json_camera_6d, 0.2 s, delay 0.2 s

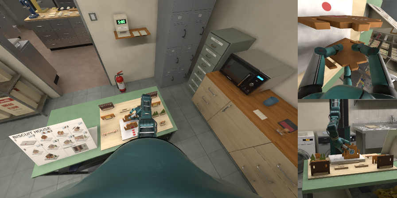R -157 158 865, -77 50 39, -63 -66 -40, 27, tips 0 -22 153, 19 11 152, -19 11 152. Base. Camera 900, 0 -59 -81
{"arm": {"position": [-0.157, 0.158, 0.865], "rotation": [-0.060, 0.561, -0.826, -0.633, -0.661, -0.403], "gripper": 0.027, "thumb": [0.000, -0.022, 0.153], "index": [0.019, 0.011, 0.152], "middle": [-0.019, 0.011, 0.152]}, "base": [0.000, 0.000, 0.000]}

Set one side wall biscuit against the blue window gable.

{"arm": {"position": [-0.119, 0.134, 0.846], "rotation": [-0.060, 0.561, -0.826, -0.632, -0.661, -0.404], "gripper": 0.027, "thumb": [0.000, -0.022, 0.152], "index": [0.019, 0.011, 0.153], "middle": [-0.019, 0.011, 0.153]}, "base": [0.000, 0.000, 0.000]}
